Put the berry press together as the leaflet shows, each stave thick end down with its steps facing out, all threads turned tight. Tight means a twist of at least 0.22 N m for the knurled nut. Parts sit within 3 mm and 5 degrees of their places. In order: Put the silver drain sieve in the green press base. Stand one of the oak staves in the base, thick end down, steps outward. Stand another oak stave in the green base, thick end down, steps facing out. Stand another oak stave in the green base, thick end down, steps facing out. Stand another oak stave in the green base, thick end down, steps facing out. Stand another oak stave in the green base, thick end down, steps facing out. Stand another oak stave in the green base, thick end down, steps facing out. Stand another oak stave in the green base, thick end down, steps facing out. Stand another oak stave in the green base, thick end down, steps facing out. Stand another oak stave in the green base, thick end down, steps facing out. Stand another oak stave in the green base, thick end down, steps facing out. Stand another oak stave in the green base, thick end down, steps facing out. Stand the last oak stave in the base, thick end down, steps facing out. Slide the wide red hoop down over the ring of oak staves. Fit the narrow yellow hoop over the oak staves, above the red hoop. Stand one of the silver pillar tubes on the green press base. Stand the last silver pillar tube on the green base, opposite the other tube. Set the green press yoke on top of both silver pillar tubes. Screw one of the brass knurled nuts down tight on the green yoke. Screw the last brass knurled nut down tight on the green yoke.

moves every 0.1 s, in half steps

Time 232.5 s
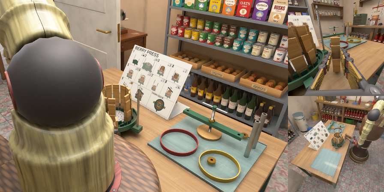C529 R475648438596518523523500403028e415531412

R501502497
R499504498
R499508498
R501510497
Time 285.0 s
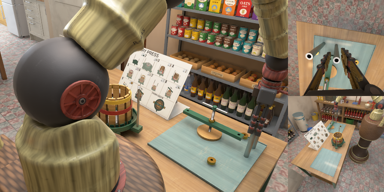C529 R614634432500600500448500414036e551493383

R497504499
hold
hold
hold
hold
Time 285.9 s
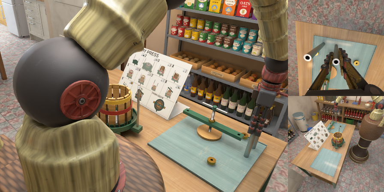C529 R614635432500600500448500414018e551494384

hold
hold
R497494499
R497484499
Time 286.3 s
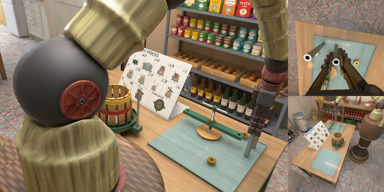C529 R614635432500600500448500414018e551494384

R497470499
R496456500
R489446500
R471446507
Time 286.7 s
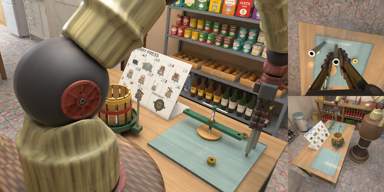C529 R613627432500600501448500414018e549488382

R448450516
R416450527
R394446535
R384444539
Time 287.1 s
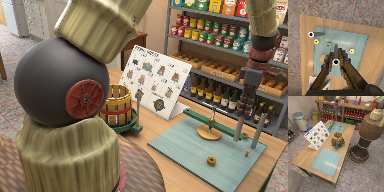C529 R597616438501600501448501414018e537476383

R382444540
R382442540
R385442541
R385442541
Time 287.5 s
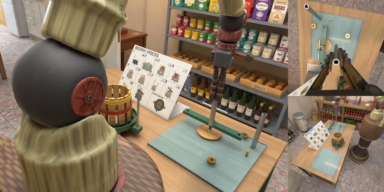C529 R572604447501600500448501414017e521465384

R385442541
R387440540
R388440542
R386442543
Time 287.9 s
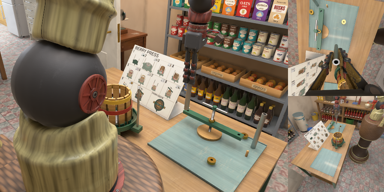C529 R546592456501600500448501414017e506456384

R386442543
R386444545
R388444544
R386446545
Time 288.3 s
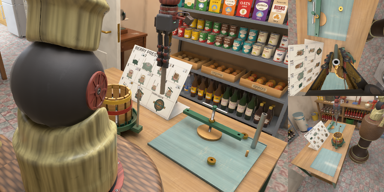C529 R521581466501600500448500414017e493451383

R385448545
R385450545
R385452545
R383456546
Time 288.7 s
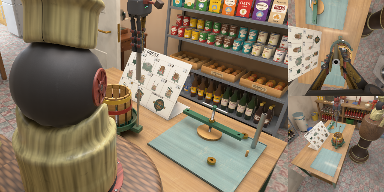C529 R496571476501600500448500414017e482449385

R381462547
R381468547
R379472548
R378484546
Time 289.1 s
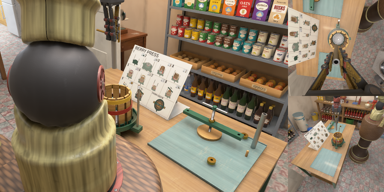C529 R469564487501600500448500414017e471452390

R382494544
R393506540
R411514531
R443518520
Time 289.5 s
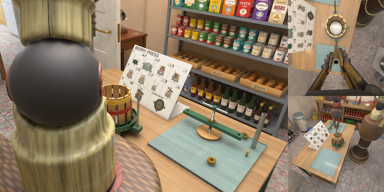C529 R446566497501600499448500414017e461459398

R473516508
R493510498
R500502496
hold
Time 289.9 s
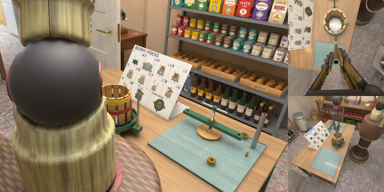C529 R442569498500600500448500414017e460460400

R499498498
hold
hold
hold
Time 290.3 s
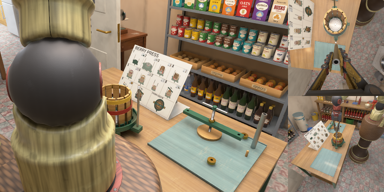C529 R442569498500600500448500414017e459461400

hold
R503494492
R505494491
R503494492
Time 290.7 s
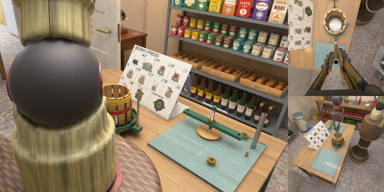C529 R442569498500600500448500414017e460460400

hold
hold
hold
R505496496
R508498493
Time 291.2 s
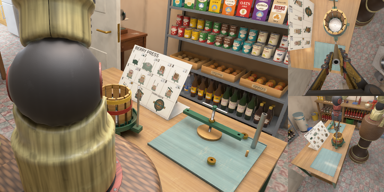C529 R443569497500600500448500414017e460460399

R510500492
R510500492
R510500492
R510502492
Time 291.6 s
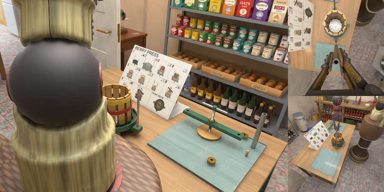C529 R445570496500600500448500414017e461460399

R509502494
R507504495
R502506495
R500506496
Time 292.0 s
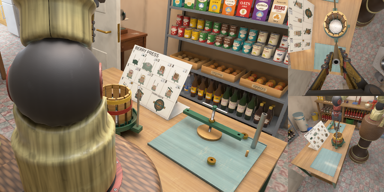C529 R446572496500600500448500414017e461460399

R499504496
R500506496
R500506496
hold
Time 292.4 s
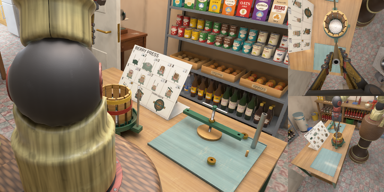C529 R446574496500600500448500414017e461461400

hold
hold
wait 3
R499496498
hold
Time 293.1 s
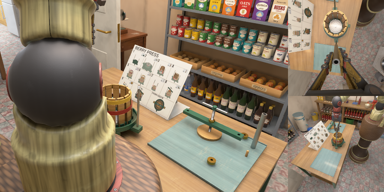C529 R446574496500600500448500414017e461461400

hold
hold
R500514496
R500538496
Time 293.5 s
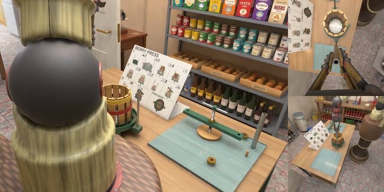C529 R446577496500600500448500414017e461461400

R500562496
R501576497
R500586496
R500584496
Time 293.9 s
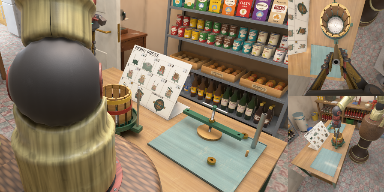C529 R446595496500600499448500414018e460468406

R500582496
R501582497
R501582497
R499578498
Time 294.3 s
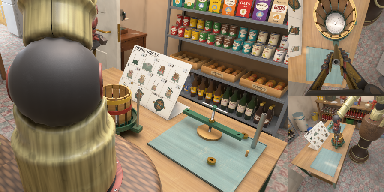C529 R446614496500600500448500414018e459478412

R499562498
R499544498
R499524498
R499510498502500499516
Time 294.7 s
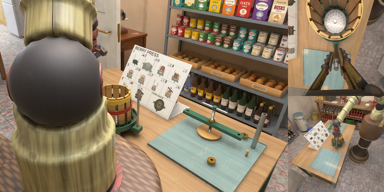C529 R446624496500600500448500414017e459485416

Re497508519
R499496498
hold
R501496497
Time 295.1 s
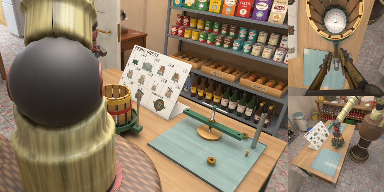C529 R446624496501600500448500414029e458485417

hold
hold
hold
R500492496
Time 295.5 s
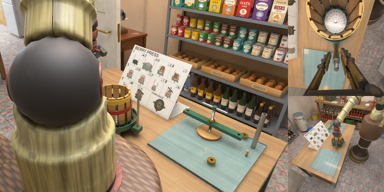C529 R446624496500600500448501414034e458484417

R500476496
R500454496
R500428496
R502414495498500501503
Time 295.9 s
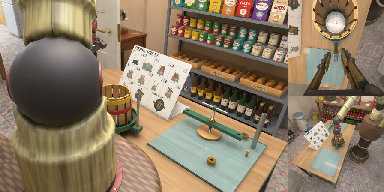C529 R446613496500600501448501414034e459479413

R505410491
R515418483
R537430468500500500500
R563440454
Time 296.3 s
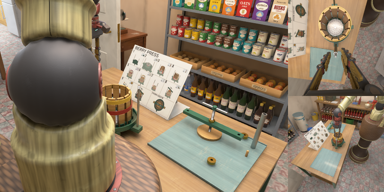C529 R452597491500600501448501414037e462468405

R592456444
R611470444
R623486452
R628496458
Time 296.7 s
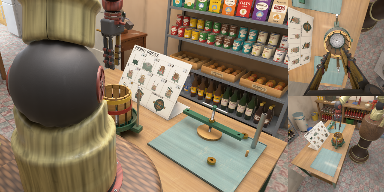C529 R476592481499600501448500414037e473458396

R629506462
R631510466
R631514468
R633514467
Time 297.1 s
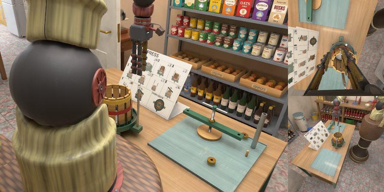C529 R505595474499600500448500414037e486458393

R633516467
R632518470
R633520471
R633520471
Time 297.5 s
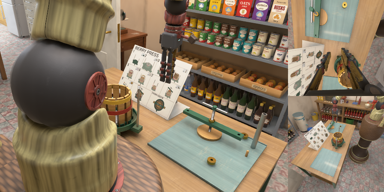C529 R533599468499600500448500414037e500461393

R633520471
R630520470
R632520470
R632520470
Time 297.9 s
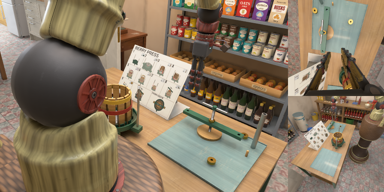C529 R562604462499600500448499414037e515467392

R632522470
R632522470
R631522468
R631520468
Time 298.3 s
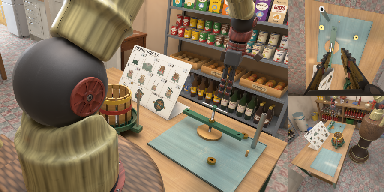C529 R590609456499600500448499414037e531477391

R632520465
R630522464
R622522465
R606522469
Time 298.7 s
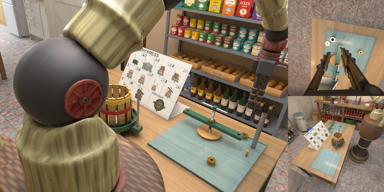C529 R618614449498600500448499414037e547490389

R575518477
R545512484
R517504493
R501498497
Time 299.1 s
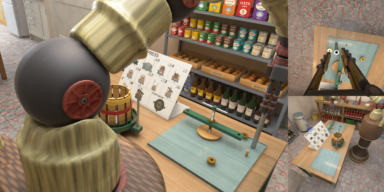C529 R627617446499600500448500414037e553498387

hold
R497496499
hold
hold
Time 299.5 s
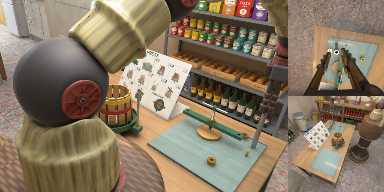C529 R627617446500600500448500414037e553498387

R496496501
R494496502
hold
hold
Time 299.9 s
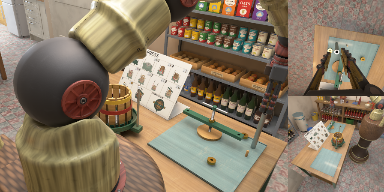C529 R627617447500600500448500414037e553498387

hold
R497510499
R497526497
R496544495
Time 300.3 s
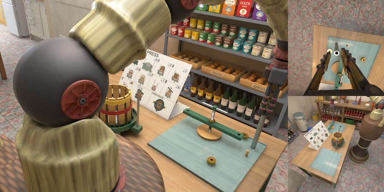C529 R627621447500600500448500414037e554500388

R499552496
R496552495
R497544497
R497530497
